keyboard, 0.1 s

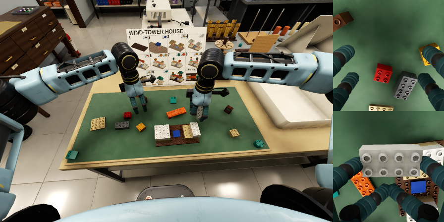R 124 424 306, 1 100 0, -3 0 -100, 56, tips 19 -33 130, 19 39 131, -19 5 130, -19 -4 130. L -128 432 357, 0 100 0, 37 0 -93, 74, tips 18 45 131, 19 -45 131, -19 -45 131, -19 45 131. Base. Head -4 54. Camera 532, 0 81 59, 100 0 0

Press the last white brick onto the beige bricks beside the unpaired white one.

R> a11 f3 s11 q1 x15
